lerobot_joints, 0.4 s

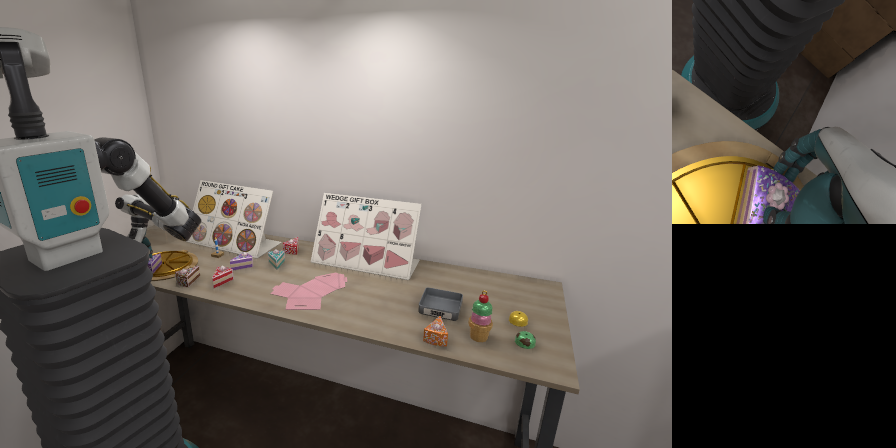R joints -2 37 103 57 -99 -93, 321 -379 66, 8 -29 -95, -23 93 -30, 33, tips 15 23 124, 24 70 126, 7 70 125, -10 43 56, -22 42 51. Torso joints 460. Base. Camera -1179 364 789, 56 -75 -36, -80 -60 -1
{"j1.pos": -2.3, "j2.pos": 36.8, "j3.pos": 103.2, "j4.pos": 56.8, "j5.pos": -99.1, "j6.pos": -93.2, "grip.pos": 34, "thumb_x.pos": 14.9, "thumb_y.pos": 22.7, "thumb_z.pos": 124.3, "index_x.pos": 23.7, "index_y.pos": 70.5, "index_z.pos": 125.6, "middle_x.pos": 6.5, "middle_y.pos": 70.4, "middle_z.pos": 125.3, "ring_x.pos": -9.9, "ring_y.pos": 42.8, "ring_z.pos": 55.7, "little_x.pos": -21.9, "little_y.pos": 42.0, "little_z.pos": 51.1, "t1.pos": 460.0, "forward.pos": 0.0, "left.pos": 0.0, "turn_left.pos": 0.0}

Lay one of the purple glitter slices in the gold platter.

{"j1.pos": -2.2, "j2.pos": 36.1, "j3.pos": 102.5, "j4.pos": 56.0, "j5.pos": -98.9, "j6.pos": -93.8, "grip.pos": 19, "thumb_x.pos": 16.2, "thumb_y.pos": 43.5, "thumb_z.pos": 118.5, "index_x.pos": 22.6, "index_y.pos": 60.2, "index_z.pos": 123.3, "middle_x.pos": 6.2, "middle_y.pos": 60.0, "middle_z.pos": 122.4, "ring_x.pos": -10.0, "ring_y.pos": 43.0, "ring_z.pos": 55.5, "little_x.pos": -21.5, "little_y.pos": 42.0, "little_z.pos": 51.2, "t1.pos": 460.0, "forward.pos": 0.1, "left.pos": 0.1, "turn_left.pos": 0.0}
